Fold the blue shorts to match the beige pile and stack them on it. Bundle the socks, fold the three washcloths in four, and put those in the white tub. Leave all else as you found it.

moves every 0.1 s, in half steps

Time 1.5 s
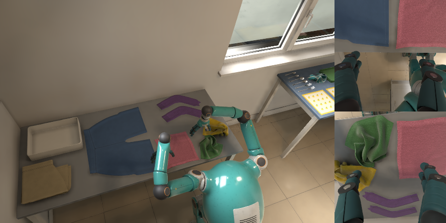C549 R585849504500600500405500470126t500425646i512574647m488574647e656813515 L517850448500600501596500529126t500575645i512426647m488426647e515819378

hold
R500498500 L500498500
R501490499e494504506 L500490500e497494500
R500480497e490504507 L501480499e493486502
R499472499e490496504 L501472499e492478500
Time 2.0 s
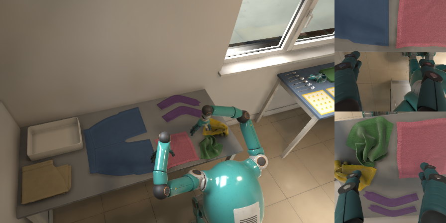C549 R585847504499600500405499470126t500425646i512574647m488574647e655814516 L518848448500600501596500529126t500575645i512426647m488426647e514817378

R500464500e490486502 L500464500e492470500
R501456499e491478497 L500456500e493464502
R500450500e489474495 L500450500e492464506
R500452500503500500500e491474495 L500452500501500501500e493466504
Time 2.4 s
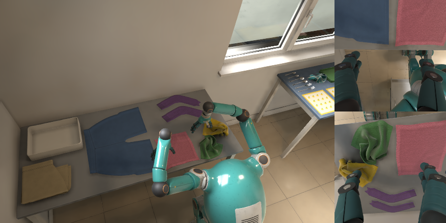C549 R585839503499600500405499470126t500425646i512574647m488574647e653809515 L518840448500600501596500529126t500575645i512426647m488426647e513810379

R500456500e494472494 L500458500e493466502
R500460500e496470496 L500460500e493464502
R500456500e497466494 L500456500e494462503
R500458500e497466494 L500458500e494464503
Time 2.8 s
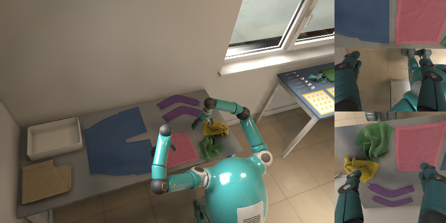C549 R585828504499600501405500470126t500425646i512574647m488574647e652803514 L518829448500600501596500529126t500575645i512426647m488426647e511802380

R500458500e497466494 L500458500e494464503
R499456499e497464494 L500458500e494462503
R499456499e498460493 L500456500e494460503
R500454500e500456492 L500454500e496460502
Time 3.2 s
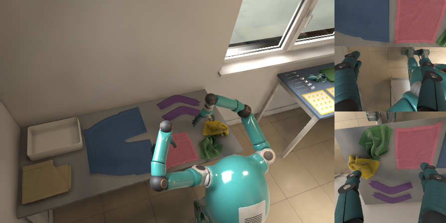C549 R585818503499600501405500470126t500425646i512574647m488574647e651794512 L518819448499600502596500529126t500575645i512426647m488426647e510794380

R501456501e503458491 L500456500e496462502
R501458499e503460491 L501460499e494464500
R500458497e503458491 L501458499e493464502
R500458497e503456491 L500458500e493462499
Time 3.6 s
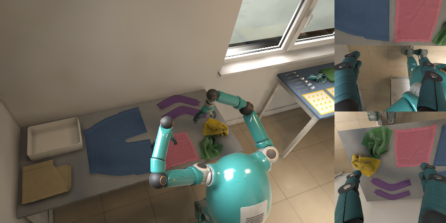C549 R585808503499600501405500470126t500425646i512574647m488574647e652785510 L518810447500600502596500529126t500575645i512426647m488426647e509786381

R501454499501500501500e503454489 L499454499503500500500e492460500
R500454500e503454486 L500454500e492460500
R500456500e501454484 L501456499e492460503
R501456499e502456483 L501458499e490464504
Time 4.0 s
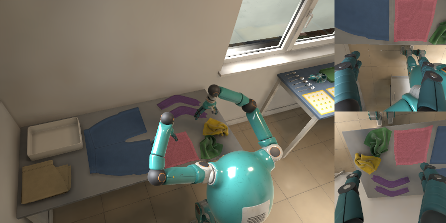C549 R585800503499600502405499470126t500425646i512574647m488574647e652775508 L518801447500600503596500529126t500575645i512426647m488426647e507777381

R501456499e502456480 L500456500e487470507
R500462500e501460479 L500460497e487474507
R500462500e499462477 L504452490504500501500e491472497
R500462500e501460473 L508434477511500505500e502462474
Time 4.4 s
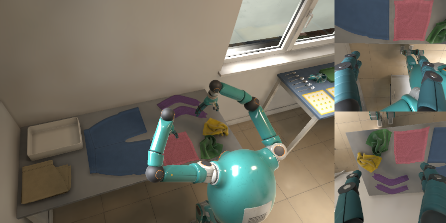C549 R586791503499600501405499470126t500425646i512574647m488574647e653766503 L518792447500600503596499529126t500575645i512426647m488426647e505771382

R500464500e501460467 L512424464516500507500e513454454
R501474501e501466465 L512430462517500505500e514456450
R500486503499500499500e499474466 L509448470513500504500e509468459
R497498506e498486476 L507468481509500503500e507482476
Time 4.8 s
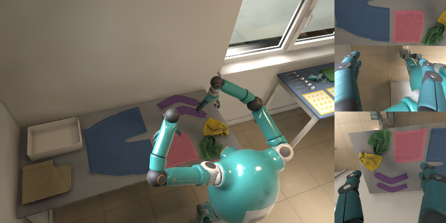C549 R586783503499600501405499470126t500425646i512574647m488574647e653758495 L520775439495599516595500530126t500575645i512426647m488426647e507762372

R496510510497500500500
hold
R501496501500500500500
R501490496
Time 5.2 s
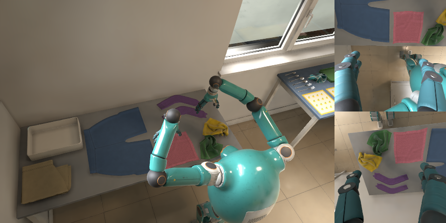C549 R585785505499600499405499470126t500425646i512574647m488574647e652759495 L521775439495599516596500530126t500575645i512426647m488426647e507762371

hold
E499503
E495521
E489550
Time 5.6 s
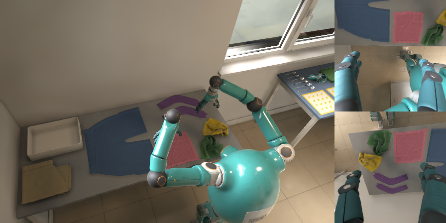C549 R585785504500600499405499470126t500425646i512574647m488574647e652759495 L521775438495599516596500530126t500575645i512426647m488426647e507762371

E482578
E479591
E481582
E488555
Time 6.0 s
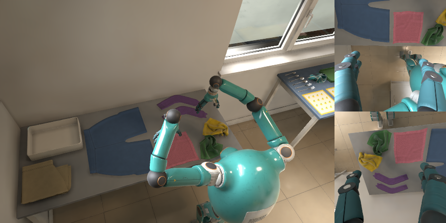C549 R585785504499600500405499470126t500425646i512574647m488574647e652759495 L521775438495599516595500530126t500575645i512426647m488426647e507762371

hold
hold
hold
hold
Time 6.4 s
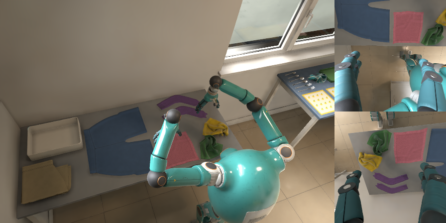C549 R585785504499600500405499470126t500425646i512574647m488574647e652759495 L521774438495598516595500530126t500575645i512426647m488426647e507762371

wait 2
E502499
E519493
E547484
E576475
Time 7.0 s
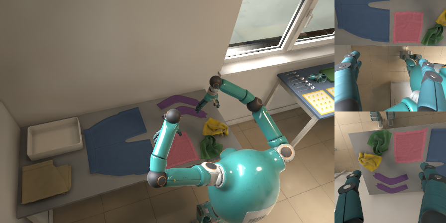C549 R585784504499600500405499470126t500425646i512574647m488574647e652759495 L521774438495598517595500530126t500575645i512426647m488426647e507762371

E590470
E582473
E554482
hold
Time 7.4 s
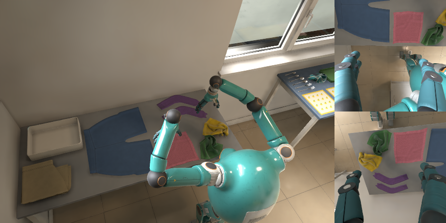C549 R585784504499600500405499470126t500425646i512574647m488574647e652759495 L521774438495598517595500530126t500575645i512426647m488426647e507762371

hold
hold
hold
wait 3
B500502500
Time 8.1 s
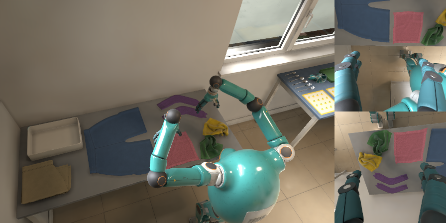C549 R585784504499600500405499470126t500425646i512574647m488574647e652759495 L521774438495598517595500530126t500575645i512426647m488426647e507762371

B501504500
B502507500
B502510500
B503514500
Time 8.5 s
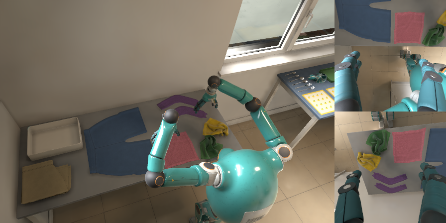C549 R582784504499600500405499470126t500425646i512574647m488574647e649759494 L518774438495598517595500530126t500575645i512426647m488426647e504762371

B504517500
B504519500
B505521500
B506524500
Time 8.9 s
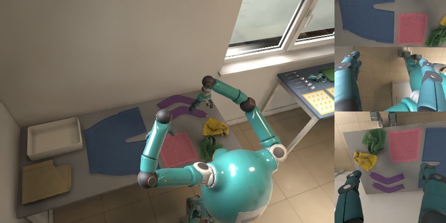C549 R573784503499600500405499470126t500425646i512574647m488574647e641759494 L508774437495598517595500530126t500575645i512426647m488426647e496762370

B506527500
B506529500
B507530500
B507532500
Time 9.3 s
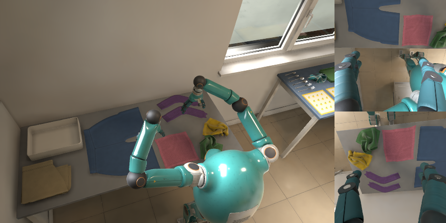C549 R560784502499600500405499470126t500425646i512574647m488574647e629759493 L495774436495598517595500530126t500575645i512426647m488426647e484762369

B508534500
B508536500
B508537500
B508538500
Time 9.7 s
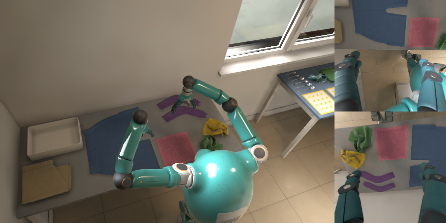C549 R544784500499600500405499470126t500425646i512574647m488574647e613759491 L479774435495598517595500530126t500575645i512426647m488426647e468762368

B509539500
B509539500
B509540500
R500500500 B509540500
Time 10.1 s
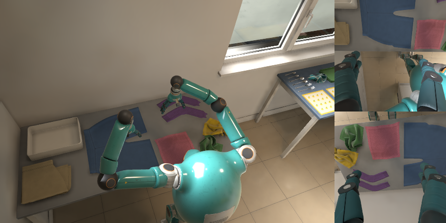C549 R526784499499600500405499470126t500425646i512574647m488574647e595759490 L462774433495598517595500530126t500575645i512426647m488426647e451762366

B509540500
B509539500
B508539500
L500500500 B508538500
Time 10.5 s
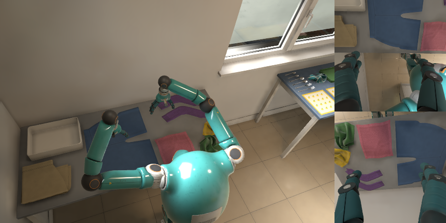C549 R509784497499600500405499470126t500425646i512574647m488574647e578759488 L444774432495598517596500530126t500575645i512426647m488426647e433762365

B508537500
B508535501
B508534501
B508532500
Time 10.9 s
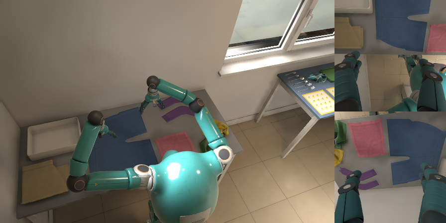C549 R493784496499600500405499470126t500425646i512574647m488574647e562759487 L429774430495598517595500530126t500575645i512426647m488426647e417762363

B507530499
B506528500
B506527500
B505524500
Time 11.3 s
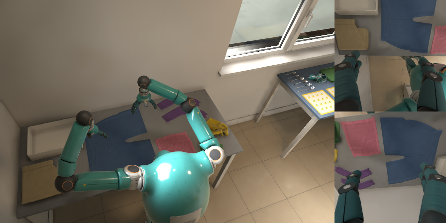C549 R481784495499600500405499470126t500425646i512574647m488574647e549759486 L416774429495598517595500530126t500575645i512426647m488426647e405762362

B505521500
B504519500
B504516500
B503513500
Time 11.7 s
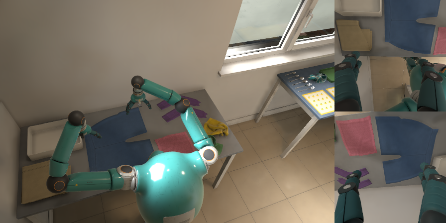C549 R473784494500600500405499470126t500425646i512574647m488574647e541759485 L408774428495598517595500530126t500575645i512426647m488426647e396762361

B502510500
B501507500
B501504500
B501502501
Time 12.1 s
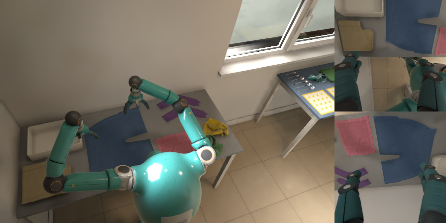C549 R470784494500600500405499470126t500425646i512574647m488574647e537759485 L406774428495598517595500530126t500575645i512426647m488426647e393762361

B502504504
B503510508
B505517513
B507523517
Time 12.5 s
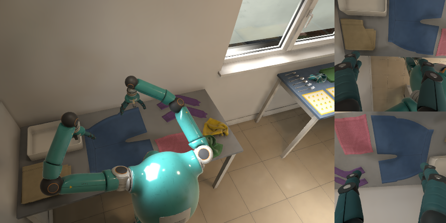C549 R463784493499600500406499467126t500425646i512574647m488574647e531759485 L400774425494598516595500533126t500575645i512426647m488426647e389762358

B508528520
B509532523
B510534525
B511535527
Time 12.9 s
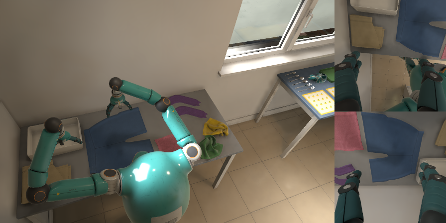C549 R441784487499600500408499461126t500425646i512574647m488574647e512759485 L384774415493598516592500539126t500575645i512426647m488426647e379762349

B511535527
B510534526
B509532524
B509529521
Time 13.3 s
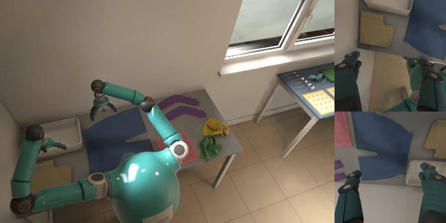C549 R419784481500600500411500454126t500425646i512574647m488574647e489759484 L367774404492598515589500546126t500575645i512426647m488426647e367762337

B508525518
B506519514
B504513510
B502507506
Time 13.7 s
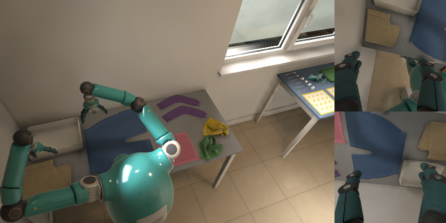C549 R408784476500600500413500450126t500425646i512574647m488574647e476759482 L359775398492598515587500549126t500575645i512426647m488426647e361762330

hold
hold
hold
hold
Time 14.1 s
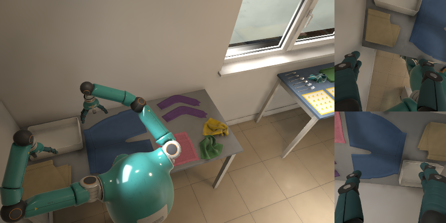C549 R408784476499600500413499450126t500425646i512574647m488574647e475759482 L359774398491598515587500550126t500575645i512426647m488426647e361762329

hold
hold
hold
hold
E493498
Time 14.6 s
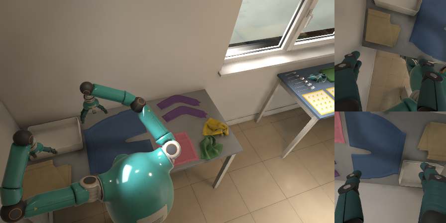C549 R408784476499600500413499450126t500425646i512574647m488574647e475759482 L359774398491598515587500550126t500575645i512426647m488426647e361762329

E470495
E438490
E404485
E378481
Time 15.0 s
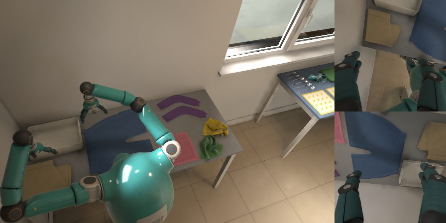C549 R408784476499600500413499450126t500425646i512574647m488574647e475759482 L359774398491598515587500550126t500575645i512426647m488426647e361762329

E365479
E367479
E384481
E414486
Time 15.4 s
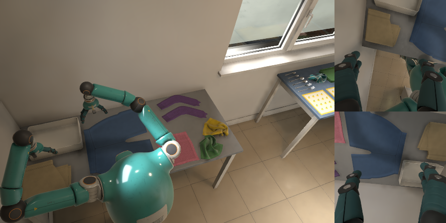C549 R408784476499600500413499450126t500425646i512574647m488574647e475759482 L359774398491598515587500550126t500575645i512426647m488426647e361762329

E450492
hold
hold
hold
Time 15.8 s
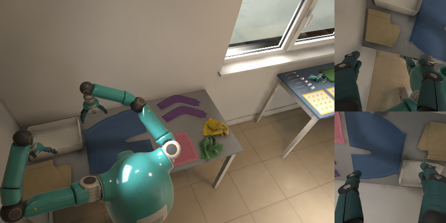C549 R408784476499600500413499450126t500425646i512574647m488574647e475759482 L359774398491598515587500550126t500575645i512426647m488426647e361762329

hold
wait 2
R499504502 L499504502
R496522505498500499500e494520515 L495516507498500499500e507500498
R494542509496500499500e490540535 L494534509496500499500e522498494
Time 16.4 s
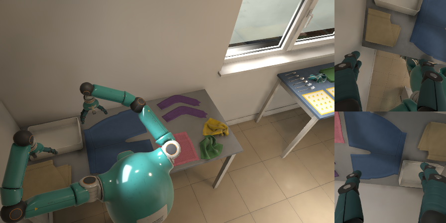C549 R407788477500600499413499450126t500425646i512574647m488574647e475760483 L359777399492599514587500550126t500575645i512426647m488426647e361761329

R496558509495500496500e489554549 L494550509495500496500e535504488
R499554502e492552546 L499554504e542516482
R501544496e496546537 L503546497502500501500e533530487
R503536493e497540529 L503538493e523540492
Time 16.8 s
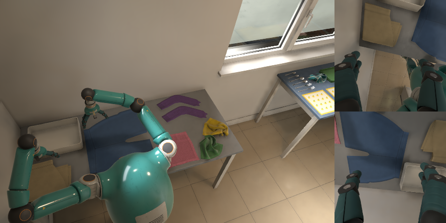C549 R407800478501600497413500450126t500425646i512574647m488574647e473772492 L358789400493599512587500550126t500575645i512426647m488426647e368765327

R502532494502500501500e496538522 L502534494502500501500e513546499
R501534498e495540519 L501536496502500501500e509550499
R501532498502500501500e496536516 L501536496502500501500e506552500
R502530494e497534512 L502534494e501554503
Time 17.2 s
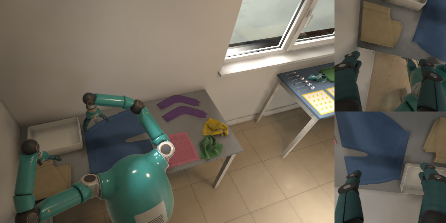C549 R407807477500600499413500450126t500425646i512574647m488574647e472781497 L358797399492599514587500550126t500575645i512426647m488426647e371776327

R502524494502500501500e497532507 L505528493502500501500e498554506
R501510496501500503500e499520504 L504514495e493542506
R501498496 L501502496502500501500e493520506
hold
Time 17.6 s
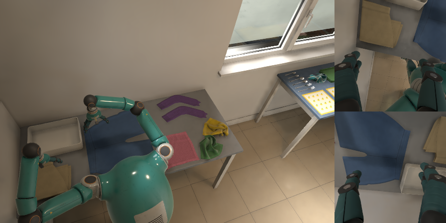C549 R408809476499600499413499450126t500425646i512574647m488574647e472785498 L359799398491598516587500550126t500575645i512426647m488426647e370784328

R500502500
hold
R499504502
L499502502
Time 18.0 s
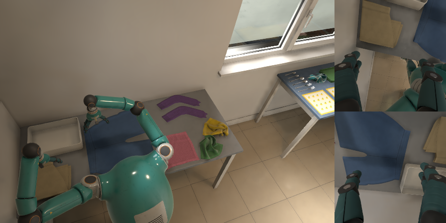C549 R408809476499600499413499450126t500425646i512574647m488574647e472785498 L359799398492598515587500550126t500575645i512426647m488426647e370784328

L498502506500502500500
L494504510501506498500
L486506518504510495500
L481508527505514493500e469516520
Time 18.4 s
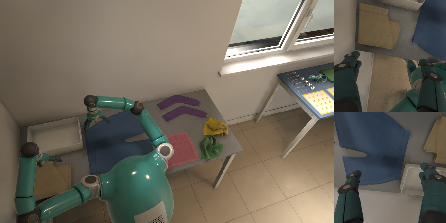C549 R408809476499600499413499450126t500425646i512574647m488574647e472785498 L357800401495598518589497545126t500575645i512426647m488426647e368785329

L477512536506518491500e458520531
L473516547506522491500e453520537
L471518557508526490500e450520545
L472522566508530490500e447522552
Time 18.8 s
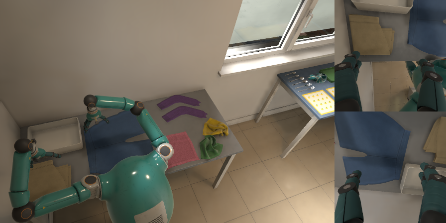C549 R408809476499600499413499450126t500425646i512574647m488574647e472785498 L352803412505597523595488528126t500575645i512426647m488426647e358789337

L472526575506532490500e447524563
L475530585506534491500e447522574
L480534595506536491500e450524583
L487534604507538494500e458516591
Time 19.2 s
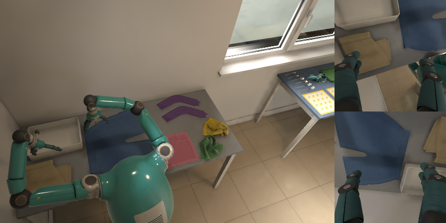C549 R408809476499600499413499450126t500425646i512574647m488574647e472785498 L347810431519595523598480501126t500575645i512426647m488426647e346794353

L496542608503540497500
L506538614504540500500e471512605
L515544615502540501500e481508609
L523542615500542504500e491504610
